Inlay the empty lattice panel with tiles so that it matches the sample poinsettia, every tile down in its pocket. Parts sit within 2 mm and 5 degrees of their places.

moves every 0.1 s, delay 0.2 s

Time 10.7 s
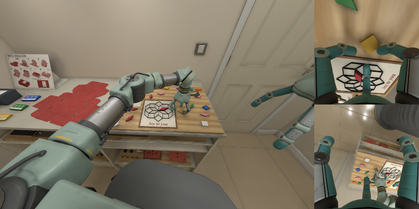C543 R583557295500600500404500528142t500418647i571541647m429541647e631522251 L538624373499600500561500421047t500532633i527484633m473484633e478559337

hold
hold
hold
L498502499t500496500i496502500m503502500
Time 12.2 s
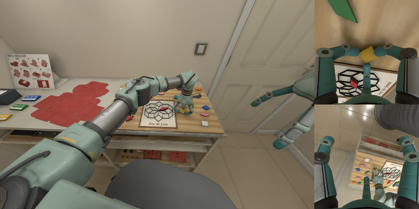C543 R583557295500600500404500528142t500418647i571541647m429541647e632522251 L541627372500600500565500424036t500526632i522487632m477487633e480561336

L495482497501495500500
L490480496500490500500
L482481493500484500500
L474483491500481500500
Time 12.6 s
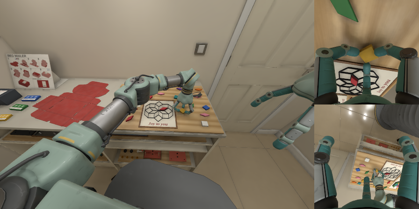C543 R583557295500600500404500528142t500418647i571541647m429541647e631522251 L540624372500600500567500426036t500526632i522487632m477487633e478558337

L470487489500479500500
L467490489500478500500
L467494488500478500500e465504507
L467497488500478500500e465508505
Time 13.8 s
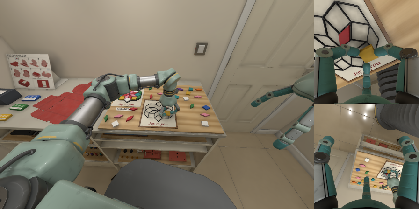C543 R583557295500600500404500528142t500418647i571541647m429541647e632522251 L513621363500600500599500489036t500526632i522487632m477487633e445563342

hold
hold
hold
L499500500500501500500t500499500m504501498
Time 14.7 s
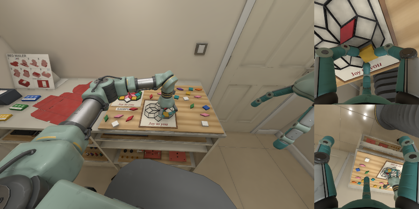C543 R583557295500600500404500528142t500418647i571541647m429541647e632522251 L512624363500600500600500495036t500526632i522487633m477487632e444564342

hold
L499499499
hold
Li497501499m503501499
Lt500499500i499500500m501500500
L499497499t500501500i501500500m499500500
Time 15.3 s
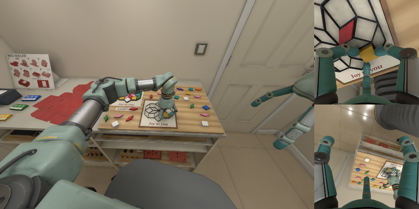C543 R583557295500600500404500528142t500418647i571541647m429541647e632522251 L512625363500600500600500495036t500526632i522487632m477487632e444565341

L499493499t500503500i502499500m498499500
L500487498t500504500i504498500m496498500
L507483497t500504500i505497500m496497500
L516481494500501500500
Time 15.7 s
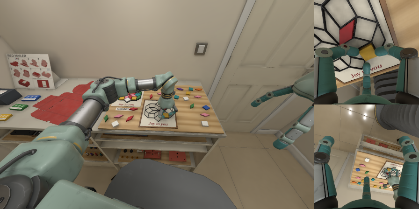C543 R583557295500600500404500528142t500418647i571541647m429541647e632522251 L512624363500600500600500495040t500529633i524487633m475486633e445564342

L532483490
L545487486500502500500t500501500
L555492483e554500495
L560496483
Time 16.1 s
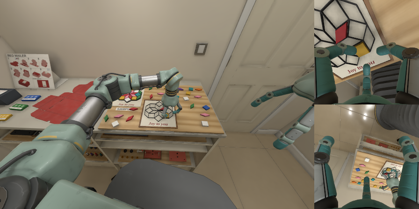C543 R583557295500600500404500528142t500418647i571541647m429541647e632522251 L521618360500600500600500494047t500531632i528484633m473484633e453560342

L561501482501501500500
L561505482501501500500
L560508481501502499500
L559511482500502499500
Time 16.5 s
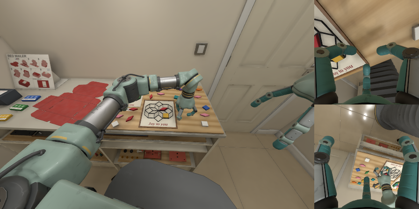C543 R583558295500600500404500528142t500418647i571541647m429541647e632522251 L542619355499600500600501492048t500532632i528484633m473484633e473561338

L555513483
L548513485
L537511488501501499500
L525508491
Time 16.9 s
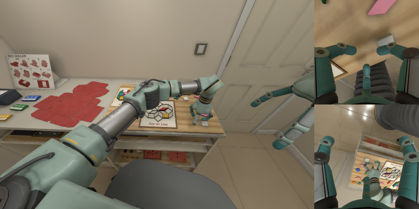C543 R583558295500600500404500528142t500418647i571541647m429541647e631522251 L561623349499600500600501491048t500532632i528484633m473484633e493562329

L512504495
hold
hold
L499498499500500500500
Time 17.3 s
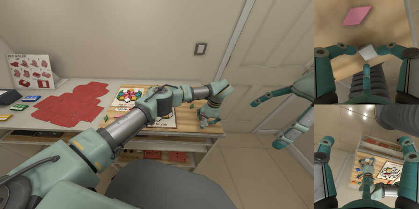C543 R583557295500600500404500528142t500418647i571541647m429541647e631522251 L568626347500600500599500490048t500532632i528484633m473484633e501563324

L499498499
hold
hold
L498502499t500497500i496502500m504502500
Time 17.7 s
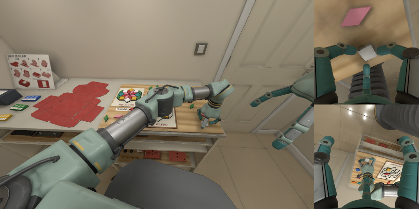C543 R583558295500600500404500528142t500418647i571541647m429541647e631522251 L568626347500600500599500490048t500532632i528484633m473484633e501563324

L497505499t500496500
L497505499i495502500m504503500
Lt500496500i495502500m504503500
L498500499t500494500i496502500m504503500
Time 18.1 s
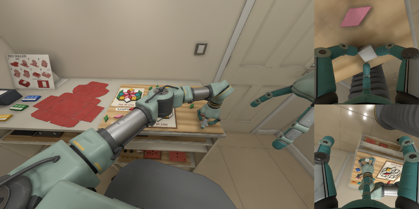C543 R583557295500600500404500528142t500418647i571541647m429541647e631522251 L568627347500600500599500490040t500528633i524486633m476486633e501564324

Li498501500m504502500
Lt500500499i498501499m502501499
Lt500499499i496502498m503502498
hold
L498498499i497502498
L499494499t500499499
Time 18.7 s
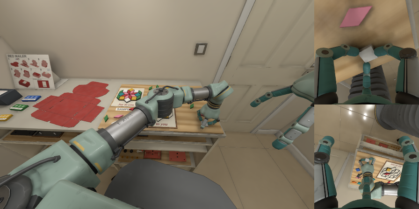C543 R583557295500600500404500528142t500418647i571541647m429541647e631522251 L568627347500600500599500490036t500526633i522487633m477487633e501564324

L497488499
L490482500500504500500
L480480502500508500500e481492514
L465481505500512500500e465493523
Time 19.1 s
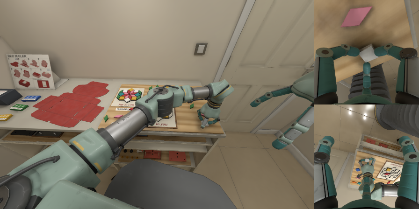C543 R583558295500600500404500528142t500418647i571541647m429541647e631522251 L567625347500600500599500489036t500527632i522488633m477488633e500562325

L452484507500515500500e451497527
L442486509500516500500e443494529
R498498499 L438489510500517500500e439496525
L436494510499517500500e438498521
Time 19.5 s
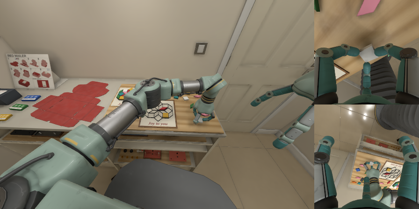C543 R583557295500600500404500528142t500418647i571541647m429541647e631522251 L554619350500600501596500473036t500527632i522488633m477488633e484560334

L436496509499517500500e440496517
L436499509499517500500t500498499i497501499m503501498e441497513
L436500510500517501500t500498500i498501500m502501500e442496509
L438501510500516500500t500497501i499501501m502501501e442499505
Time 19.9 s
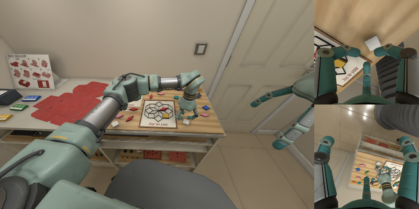C543 R583557295500600500404500528142t500418647i571541647m429541647e632522251 L533618353500600500589500454032t500525632i520489631m480489631e463559341

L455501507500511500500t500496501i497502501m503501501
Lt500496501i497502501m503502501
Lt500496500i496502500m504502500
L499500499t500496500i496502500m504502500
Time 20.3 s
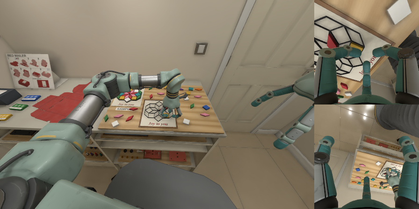C543 R583557295500600500404500528142t500418647i571541647m429541647e632522251 L517618356501600500581500442025t500521633i517490632m483490632e447558342

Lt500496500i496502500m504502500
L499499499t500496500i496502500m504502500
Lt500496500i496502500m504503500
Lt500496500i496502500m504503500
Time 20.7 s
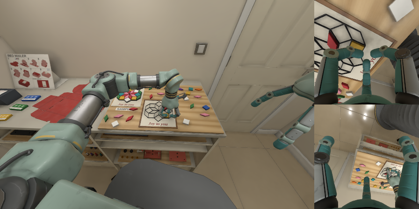C543 R583557295500600500404500528142t500418647i571541647m429541647e632522251 L516618356500600500581500442015t500516633i513493632m487492633e447558342

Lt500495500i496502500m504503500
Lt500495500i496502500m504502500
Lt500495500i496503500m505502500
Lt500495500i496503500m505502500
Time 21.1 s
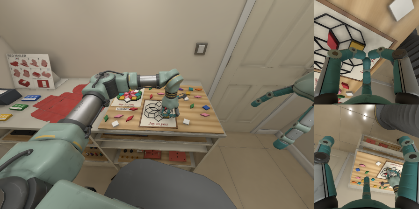C543 R583557295500600500404500528142t500418647i571541647m429541647e632522251 L516618356500600500581500442004t500511633i508495633m492496633e447558342

Lt500509500i508495500m491495500
L499497499t500517499i516490499m483490499
L503497498500499500500t500521500i519489499m480489499
L511500497500496500500t500515500i514492500m486492500
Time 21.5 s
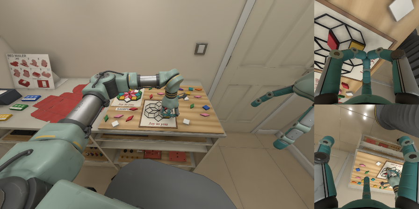C543 R583557295500600500404500528142t500418647i571541647m429541647e632522251 L516618356500600500581500442016t500517633i513492633m487492633e447558342

L524506494500493500500
L540510491500491500500
L549513488500490500500
L551513488500490500500
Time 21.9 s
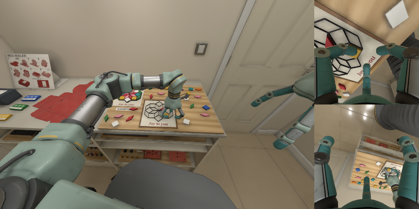C543 R583557295500600500404500528142t500418647i571541647m429541647e632522251 L523620355500600500585500447046t500532633i527484633m473485633e454559342

L544512489501490500500
L532509492501491499500
L519506494501494499500
L508503497
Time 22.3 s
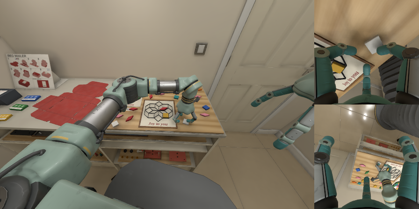C543 R583557295500600500404500528142t500418647i571541647m429541647e631522251 L539624351500600500590501457047t500532633i527484633m473484633e469562339

hold
hold
hold
L499502499t500496500i496502500m504502500
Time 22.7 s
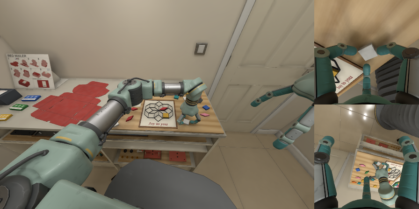C543 R583557295500600500404500528142t500418647i571541647m429541647e632522251 L542625351500600501592500460047t500532633i527484633m473484633e472563338

L499505500i496503500m505503500
L498505500500501500500i496503500
Lt500494500i496503500m505503500
Lt500494500i495502500m505503500
Lt500499499i499500499m501500499
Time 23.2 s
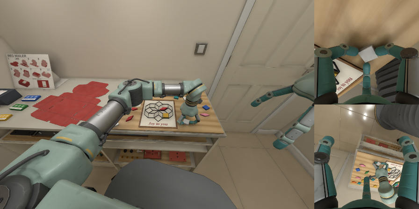C543 R583557295500600500404500528142t500418647i571541647m429541647e632522251 L542627351500600501591500459038t500528633i523487633m477487633e472564338

Lt500498498i497502498m503502498
Lm504502497
Lt500499499
L499499499i496501498
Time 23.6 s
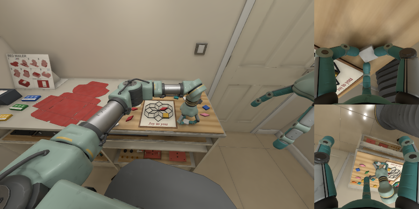C543 R583557295500600500404500528142t500418647i571541647m429541647e632522251 L542627351500600501591500459036t500526632i523488633m477487633e472564338

L499494499m503501498
L498488499
L492482500500503500500
L483480502500506500500e485492504
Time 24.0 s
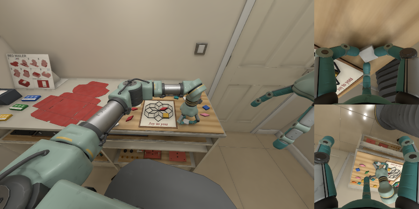C543 R583557295500600500404500528142t500418647i571541647m429541647e632522251 L542626351500600501591500459036t500526632i523487633m477487633e472563338

L469481505500509500500
L457483507499511500500m504501499
L448487509500512500500
L444491509500513500500
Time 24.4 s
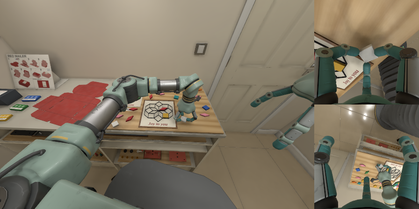C543 R583558295500600500404500528142t500418647i571541647m429541647e631522251 L533620353500600501587500451036t500526632i523487633m477487632e463561341

L443497509500513500500
L444502510499513500500m504501498
L449507509499513500500
L454510508499513500500
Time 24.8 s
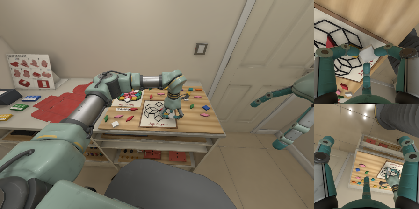C543 R583558295500600500404500528142t500418647i571541647m429541647e632522251 L515619356501600501579500438036t500526632i523487633m477487633e445558342

L465511505500512500500
L475508503500509501500t500499500
L486505501500506501500
hold
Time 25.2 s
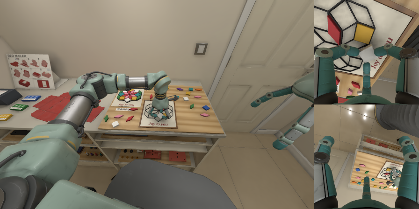C543 R583558295500600500404500528142t500418647i571541647m429541647e632522251 L502622359501600500569500428036t500526632i523487633m477487633e433559341

hold
hold
hold
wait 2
L500498500
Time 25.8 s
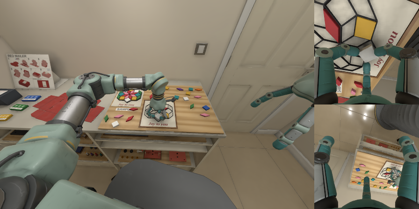C543 R583558295500600500404500528142t500418647i571541647m429541647e632522251 L500623359500600500567500426036t500526633i523487633m477487633e432559341

Li496500498
hold
hold
L499501499
L499503499
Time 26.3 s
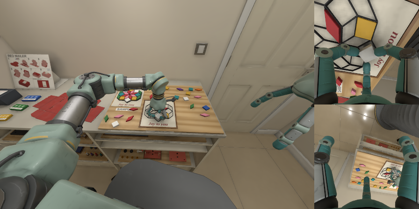C543 R583558295500600500404500528142t500418647i571541647m429541647e632522251 L500623359500600500567500426036t500526633i523487632m477487633e433558341

L499506499
L499506499
L499505499
Le502508500
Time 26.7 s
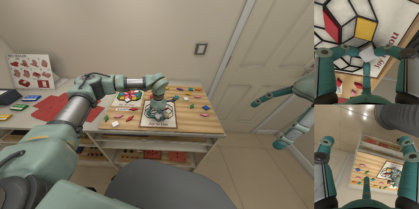C543 R583558295500600500404500528142t500418647i571541647m429541647e632522251 L500625359500600500567500426036t500526633i523487632m477487633e433559341

hold
hold
L499498499
Li497501499
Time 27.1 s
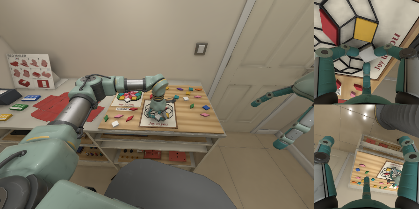C543 R583557295500600500404500528142t500418647i571541647m429541647e632522251 L500625359500600500567500426036t500526633i523487632m477487633e433561341

Li499500500m501500500
L499497499t500501500i501500500m499500500
L499493499t500503500i502499500m498499500
L498488499t500504500i503498500m497498500
L492483499500499499500m497498500
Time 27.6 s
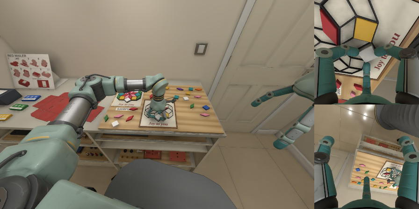C543 R583557295500600500404500528142t500418647i571541647m429541647e632522251 L500625359500600500567500426037t500527633i523487633m477487633e433560341

L483481499500498499500t500501500
L468483498500497500500
L454488498500497500500
L445496497500497500500
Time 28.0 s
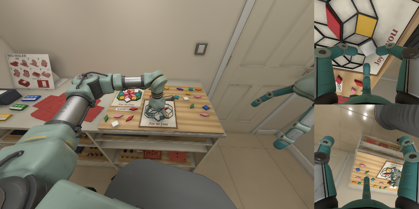C543 R583557295500600500404500528142t500418647i571541647m429541647e632522251 L497620359500600500568500427043t500530633i526485633m474485633e427557340

L440503497500497500500
L440508497500496500500
L440511497500496500500
L445513497500496500500
